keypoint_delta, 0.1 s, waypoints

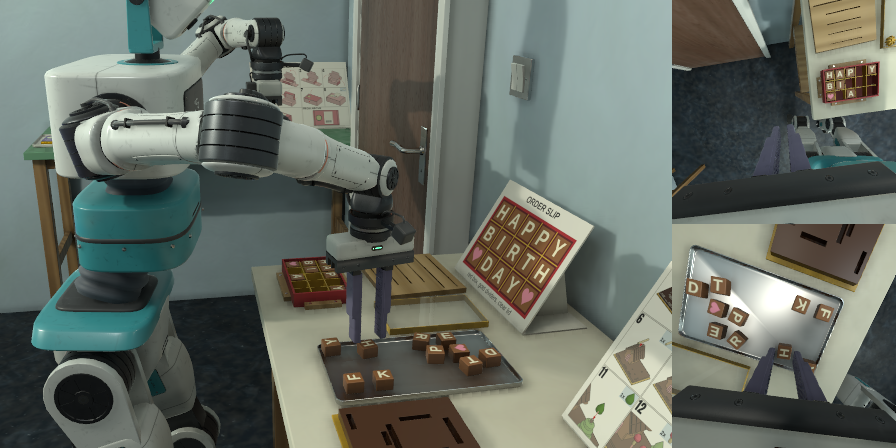R 59 516 972, 0 100 0, -93 0 -38, 33. L -142 344 1454, 0 100 0, 20 0 -98, 14. Base. Camera 562, 0 33 95, 100 -2 0

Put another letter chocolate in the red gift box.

R501506499498500500498500500 L500500500501500499501500499 B500500500
